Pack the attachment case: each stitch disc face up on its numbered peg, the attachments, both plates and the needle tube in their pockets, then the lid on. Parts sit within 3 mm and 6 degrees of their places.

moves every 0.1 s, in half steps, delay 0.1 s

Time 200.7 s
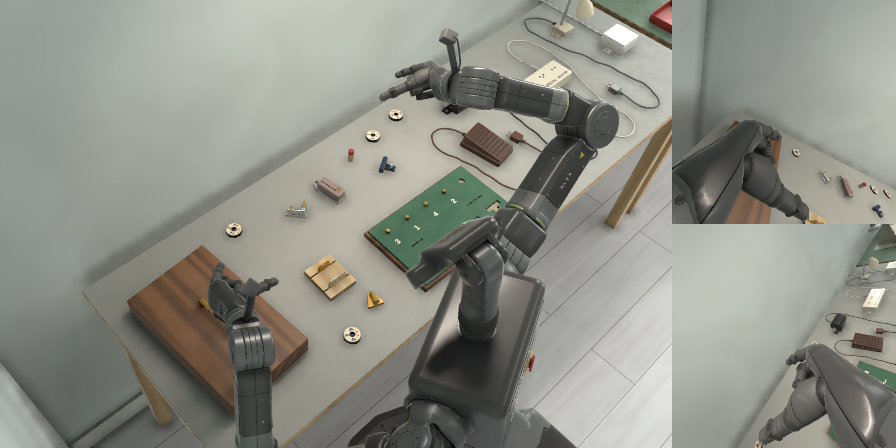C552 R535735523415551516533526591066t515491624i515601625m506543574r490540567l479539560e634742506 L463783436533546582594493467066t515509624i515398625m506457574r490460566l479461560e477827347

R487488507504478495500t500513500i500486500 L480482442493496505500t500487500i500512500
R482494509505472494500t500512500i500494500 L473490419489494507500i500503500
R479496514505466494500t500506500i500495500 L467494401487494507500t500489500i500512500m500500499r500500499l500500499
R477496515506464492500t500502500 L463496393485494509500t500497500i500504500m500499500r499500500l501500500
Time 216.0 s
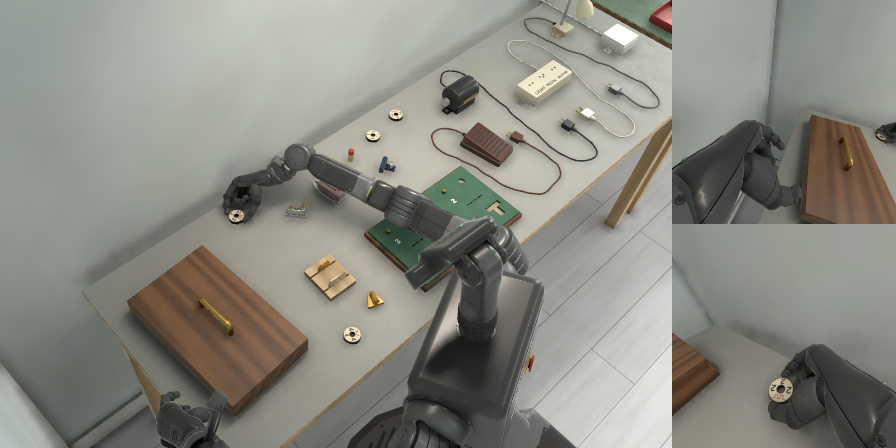C552 R446847524468569435410500544024t516520624i515574625m506543570r490540562l479539556e552820510 L443805381514570570598500479038t515490624i515417625m507456574r490460566l479461560e496832306

hold
hold
hold
R503486500e505492509
R506468499t499505499i500495499m500501499l500500499
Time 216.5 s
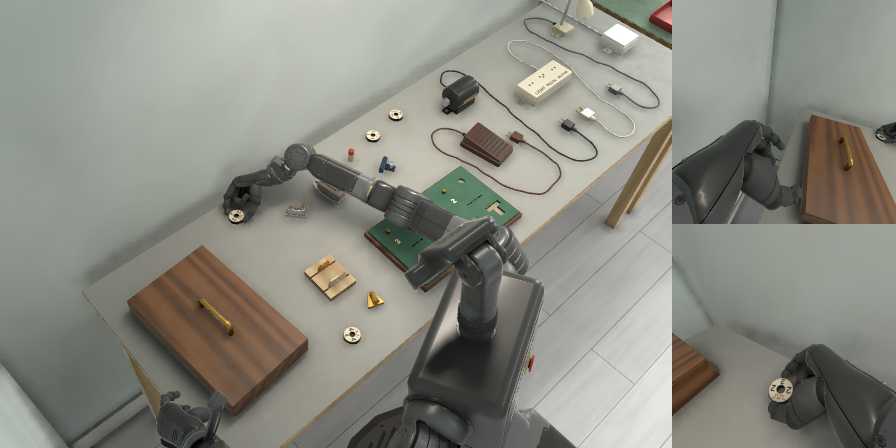C552 R446847524468569435410499544023t516520624i515574625m506543568r490541560l479540555e552820510 L443805381514570570598500479038t515490624i515417625m507456574r490460566l479461560e496832306

R516442503500502500500t500504500
R533430504500504500500
R565434509500510500500m500500501
R594448514500512500500i500497500l500500501
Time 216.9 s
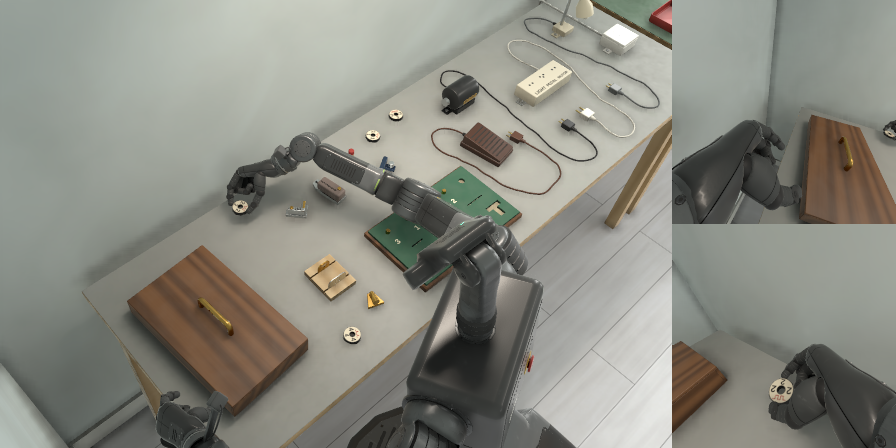C552 R450836524467570436411500546024t515520625i515573625m506544567r490541560l479540554e557818514 L443805381514570570598500479038t515490624i515417625m507456574r490460566l479461560e496832306

R613470517500514500500
R617486518499514502500
R618496516497514500500
R617498518498514499500t501506499i501494499
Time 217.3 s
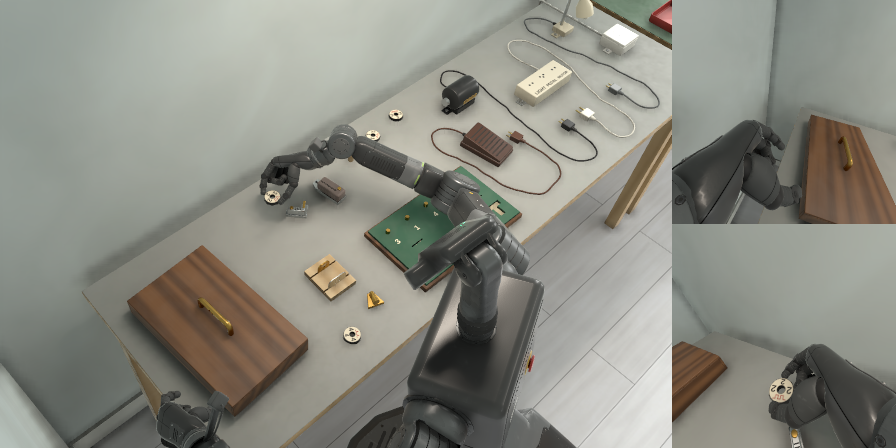C552 R472831528460570440416499555024t515520625i515574625m506544568r490541560l478540555e581818520 L443805381514570570598500479038t515490624i515417625m507456574r490460566l479461560e496832306

R615498517498514499500m500500499e632448512
R611498516500514500500l501500499e632422509
R592498513499510502500e609412506
R575498509500508500500e579434497
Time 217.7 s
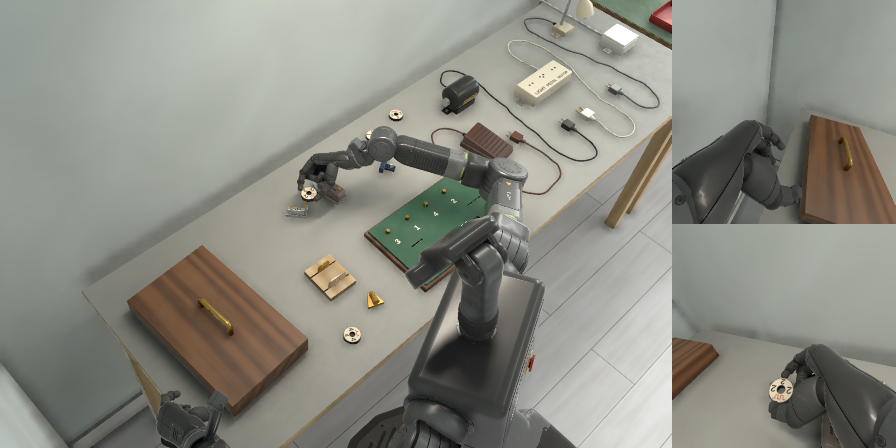C552 R494831531454570445423499563023t516521624i515573625m506544567r490541560l479540554e608809523 L443805381514570570598500479038t515490624i515417625m507456574r490460566l479461560e496832306

R562498506498506499500e559482484
R560498505500506500500e552532468
R579500510500510500500e558574444
R603498516500514500500
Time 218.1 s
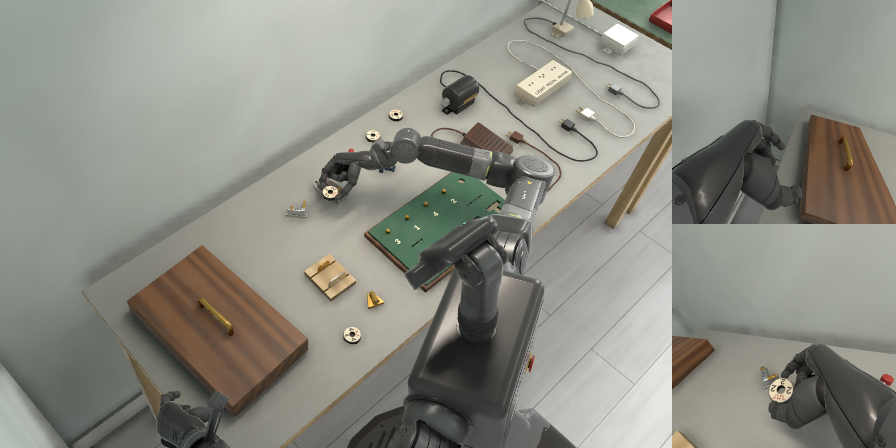C552 R505831532452569446425499567023t516521624i515573625m506544567r490541560l479540554e622803520 L443805381514570570598500479038t515490624i515417625m507456574r490460566l479461560e496832306

R620500520498516499500
R621500519500514500500
R620500518500514500500
R617500518500514500500
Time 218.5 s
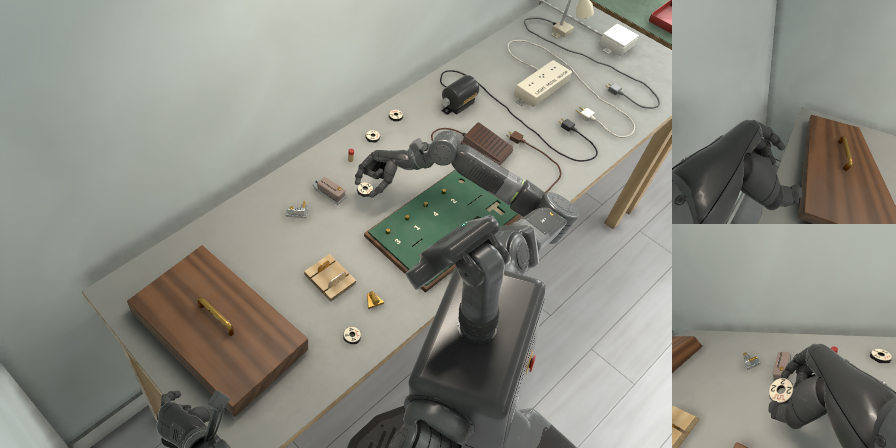C552 R531831536445569453434499575023t516521624i515573625m506544567r490541560l479540554e636817503 L443805381514570570598500479038t515490624i515417625m507456574r490460566l479461560e496832306

R619500519498516499500
R617500518498516499500
R618502516498514499500e540512429
R618502516500514500500e536506434
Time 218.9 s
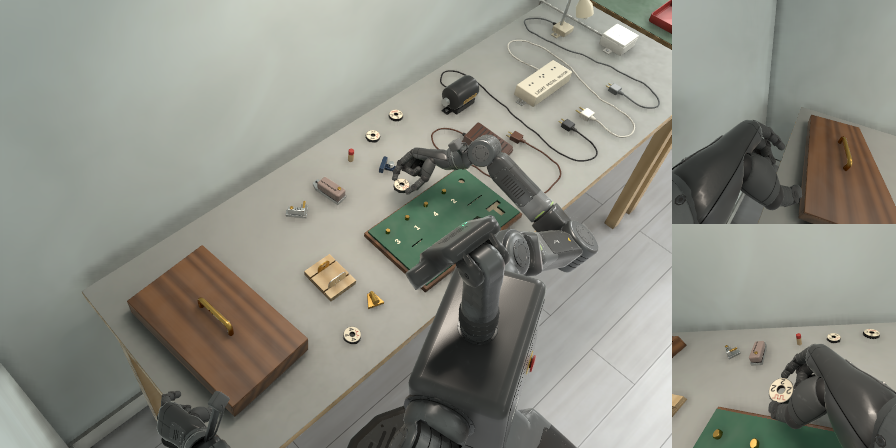C552 R551830539441569458442499581023t516521624i515573625m506544567r490541560l479540554e646823487 L443805381514570570598500479038t515490624i515417625m507456574r490460566l479461560e496832306

R611502516500514500500
R601504515498514499500
R578514512497510500500
R556526510500506500500
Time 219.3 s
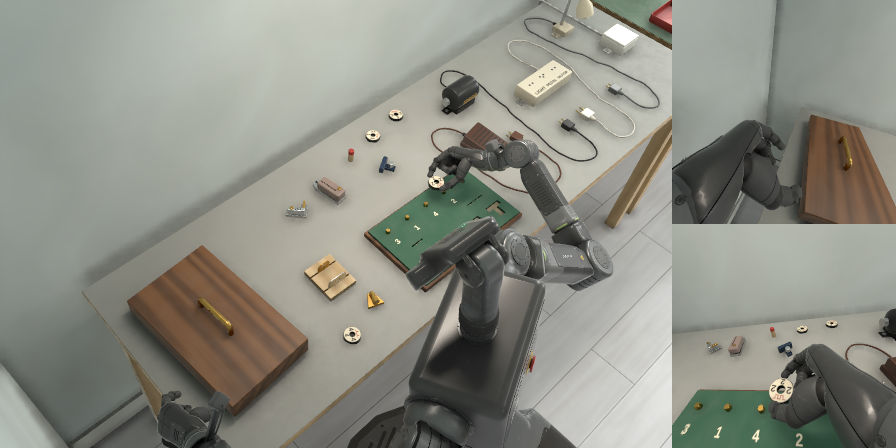C552 R576831543437569465451499587023t516521624i515573625m506544567r490541560l479540554e652824475 L443805381514570570598500479038t515490624i515417625m507456574r490460566l479461560e496832306

R532528505500504500500
R512524502
R500514500
hold
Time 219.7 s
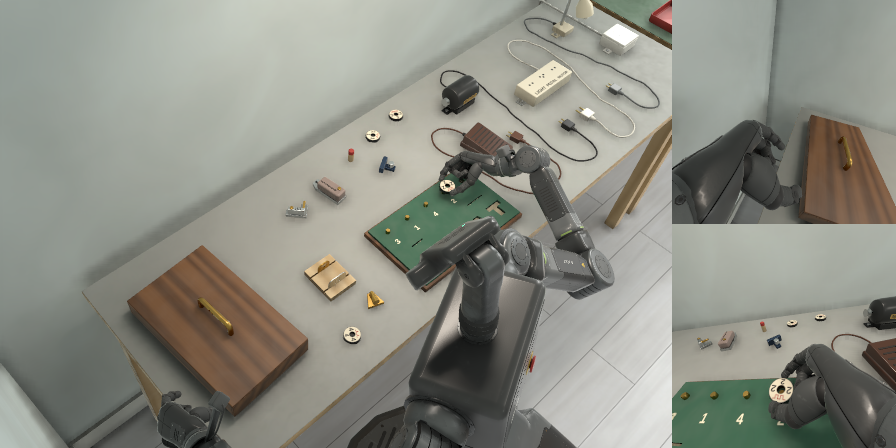C552 R582836544436569467453499588023t516521624i515573625m506544567r490541560l479540554e653826470 L443805381514570570598500479038t515490624i515417625m507456574r490460566l479461560e496832306

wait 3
Rt501505499i500495499m500500501l500500501
hold
R494500501
hold
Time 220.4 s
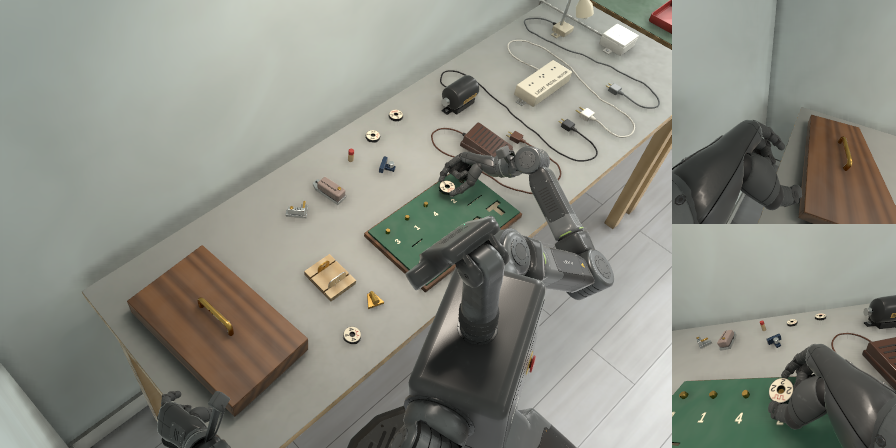C552 R582837544436569467453499588023t516521624i515573625m506544568r490541560l479540554e652827470 L443805381514570570598500479038t515490624i515417625m507456574r490460566l479461560e496832306

hold
hold
R494502501497500503500
R492506501496500505500
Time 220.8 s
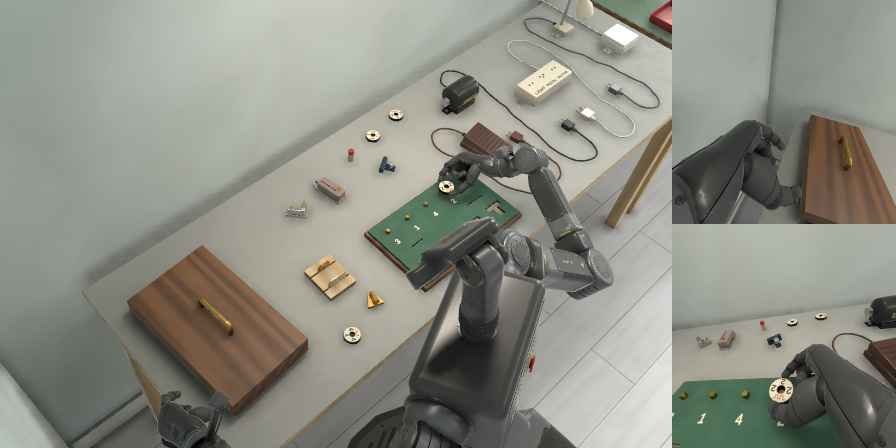C552 R581837544436569466453499588023t516521624i514573625m506544568r490541560l479540555e652827470 L443805381514570570598500479038t515490624i515417625m507456574r490460566l479461560e496832306

R493508502
R497506500
R498506499
R498506499
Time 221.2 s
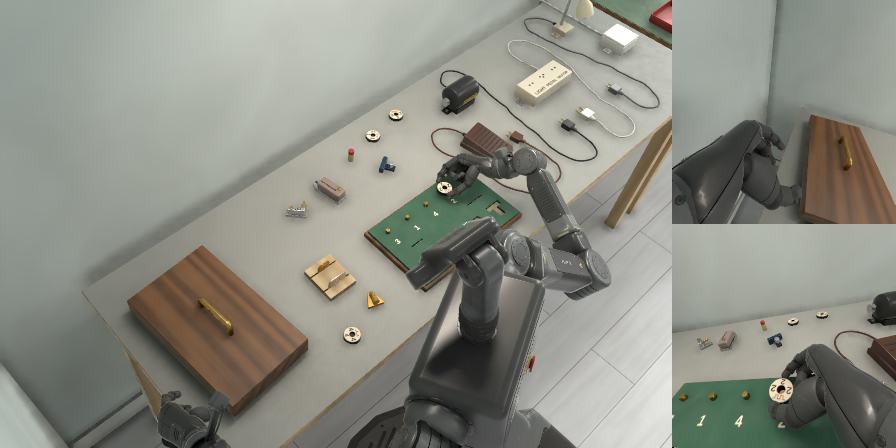C552 R580838544434567465453500588023t516521624i514573625m506544568r490541560l479540555e651828470 L443805381514570570598500479038t515490624i515417625m507456574r490460566l479461560e496832306

R497504500
R497504500
hold
hold
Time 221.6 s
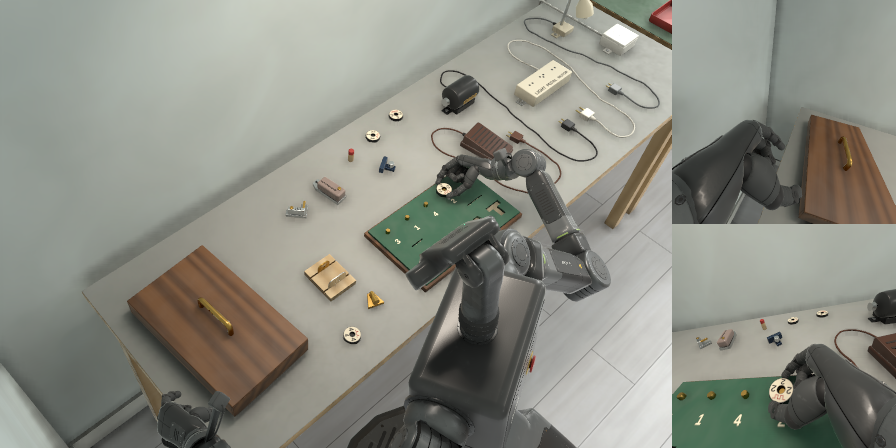C552 R580840544435567465453500588023t516521624i514573625m506544568r490541560l479540555e651828470 L443805381514570570598500479038t515490624i515417625m507456574r490460566l479461560e496832306

hold
R498502499
R498506499t500504500i501496500
R500506500t500501500i500499500
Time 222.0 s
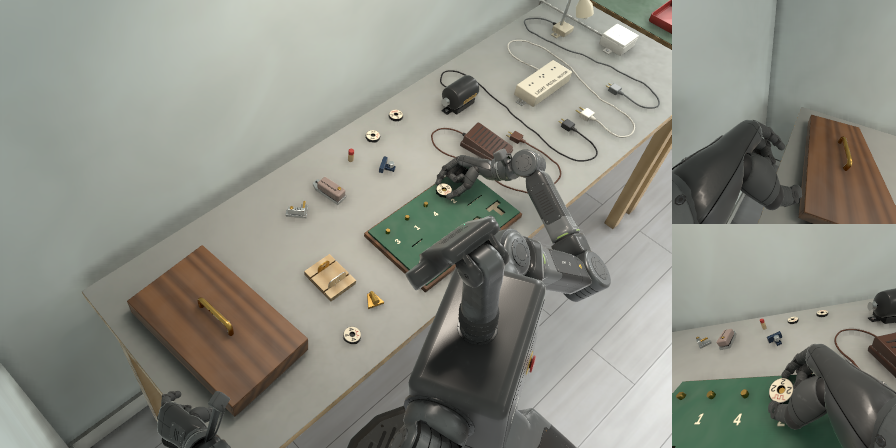C552 R580840544435567465453500588023t516521624i514573625m506544568r490541560l479540555e651829470 L443805381514570570598500479038t515490624i515417625m507456574r490460566l479461560e496832306

R500504500t500499500i500501500
Rt500499500i500501500
Rt500498500i500502500
R497498500t500497500i500502500
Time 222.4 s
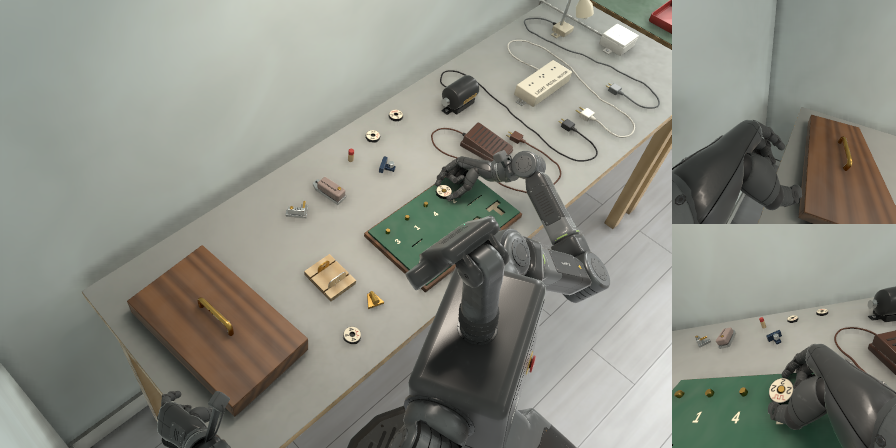C552 R580841544435567465453500588025t516519625i515575625m506544568r490541560l479540555e651829470 L443805381514570570598500479038t515490624i515417625m507456574r490460566l479461560e496832306

Rt500495500i500505500m500500501r500500501l500500501
Ri500504500m500500503r500500502l500500502
Rm500500504r500498503
Rm500500504r500499503l500500502
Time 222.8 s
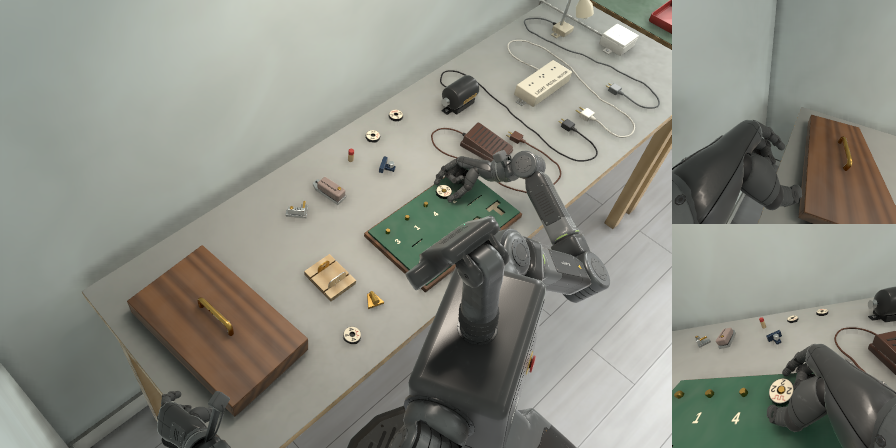C552 R580841544435567465453500588032t516515625i514580625m506544570r490541562l478540556e651829470 L443805381514570570598500479038t515490624i515417625m507456574r490460566l479461560e496832306

R498490499t499499500l500500502
R498476499m500500502r500500502
R497456500r500500502
R496436502l501500501
